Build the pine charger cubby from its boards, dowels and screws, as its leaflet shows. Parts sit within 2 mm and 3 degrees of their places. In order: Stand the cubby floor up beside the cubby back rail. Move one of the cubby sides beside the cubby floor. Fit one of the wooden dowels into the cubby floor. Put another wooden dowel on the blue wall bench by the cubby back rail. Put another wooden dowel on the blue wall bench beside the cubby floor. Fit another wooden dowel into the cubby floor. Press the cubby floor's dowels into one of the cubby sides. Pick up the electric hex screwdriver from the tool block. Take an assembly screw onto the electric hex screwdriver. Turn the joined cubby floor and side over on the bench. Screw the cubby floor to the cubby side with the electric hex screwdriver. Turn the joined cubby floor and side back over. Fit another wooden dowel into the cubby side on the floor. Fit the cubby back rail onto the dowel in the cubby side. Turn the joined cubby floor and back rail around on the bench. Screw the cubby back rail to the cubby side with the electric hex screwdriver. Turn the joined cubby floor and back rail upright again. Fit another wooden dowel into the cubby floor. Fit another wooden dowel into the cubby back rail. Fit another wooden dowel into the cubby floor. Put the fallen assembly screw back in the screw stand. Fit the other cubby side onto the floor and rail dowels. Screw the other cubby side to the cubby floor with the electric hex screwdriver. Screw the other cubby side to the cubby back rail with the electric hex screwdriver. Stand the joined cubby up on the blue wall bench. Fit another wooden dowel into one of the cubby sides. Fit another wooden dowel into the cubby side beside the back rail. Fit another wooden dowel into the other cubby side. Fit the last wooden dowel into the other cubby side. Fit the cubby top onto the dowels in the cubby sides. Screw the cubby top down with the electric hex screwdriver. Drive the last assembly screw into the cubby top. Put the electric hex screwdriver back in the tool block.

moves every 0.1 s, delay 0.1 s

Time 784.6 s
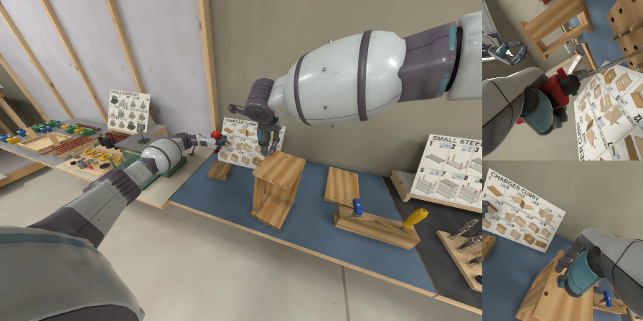C537 R527587383500600501558499582002t519543650i532566655m505565655e590498282 L477617463574502567433511574000t513443641i527462631m508456597e398598340 E533536

Rt506535485i497477488m501488493
Rt504525489i495485492m501492496 L500500500
Rt503512494i495494496m501495497 L499501499500500500500
Rt504505498i500494498m501497499 L499502499
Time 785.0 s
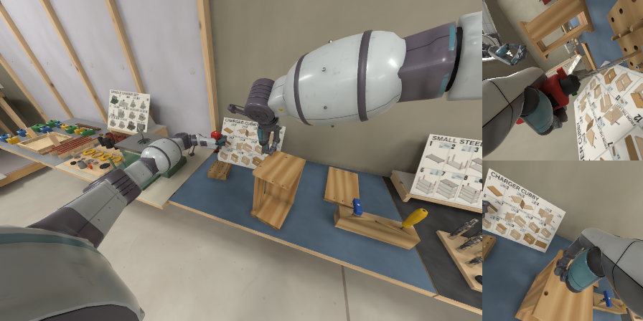C537 R527587383500600501558499582000t518558647i531558652m504561653e590498282 L477617463574502567433511574000t513443641i527462631m508456597e398598340 E533536

Rt503498500i503497499m501499499 L499502499500500500500
Rt501491503i501503502m500501501 L500501500
Rt500485504i500507503m500504502 L500502500
L500502500
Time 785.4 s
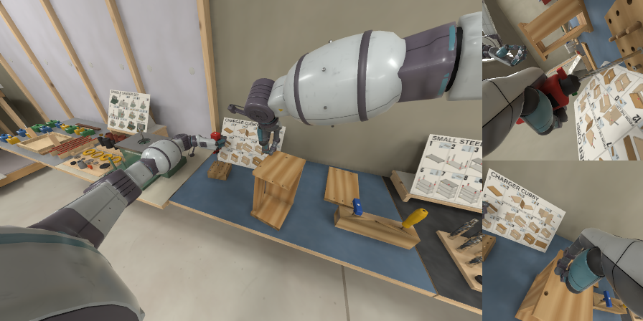C537 R527587383500600501558499582000t519556647i532559653m505562653e590498282 L477618462574501567434511574000t513443641i527462631m508456597e398598339 E533536

Ri500504502 L500502500
Rt502510496i499492496m500496498 L500504500
Rt504527489i498481491m501490495 L500505500
Rt506535485i498477487m502488493 L500506500
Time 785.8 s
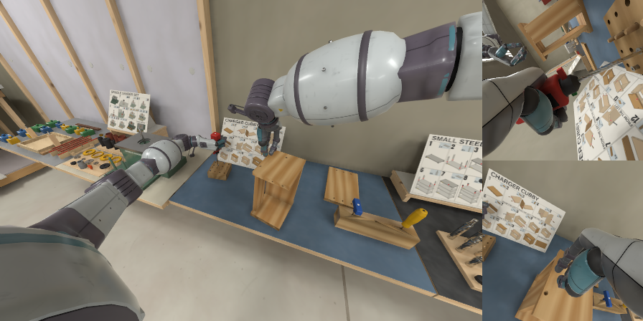C537 R527587383500600501558499582000t519545650i532564655m504565655e590498283 L476619463574502567433511574000t513443641i527462631m508456597e398598340 E533536

Rt504524489i497485492m502492495 L500506500
Rt503512495i497493497m501495497
Rt504505498i503493498m501496499
Rt505499500i506498500m501497499
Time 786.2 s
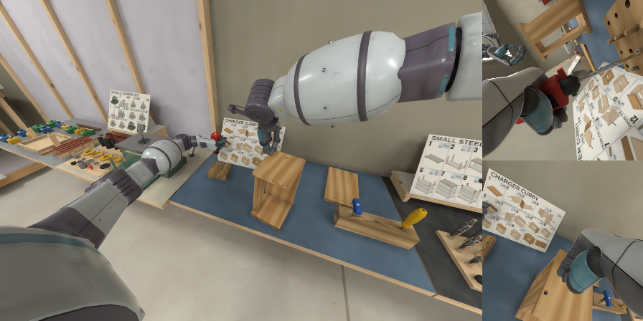C537 R527587383500600501558499582000t515557646i526559652m504563653e589498283 L476619463574503567433511574000t513443641i527462631m508456597e398598340 E533536

Rt501491502i500505502m501501501
Rt499485504i500509504m500503502 L500504499
Rt499486504 L500502499
L499500500
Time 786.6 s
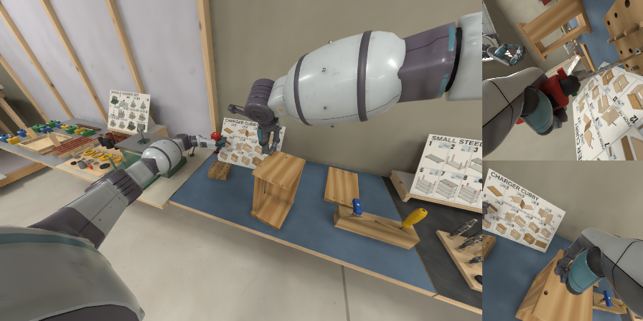C537 R527587383500600501558499582000t518553647i533561654m505563654e589498283 L477619463574503567433511574000t513443641i527462631m508456597e398598340 E533536

Rt502506498i499494497m500497498 L499498500
R500500500t504523492i497483492m501492495 L499495500
Rt506535485i497476487m502488493 L500491499
Rt505527488i497483491 L500486500500500499500
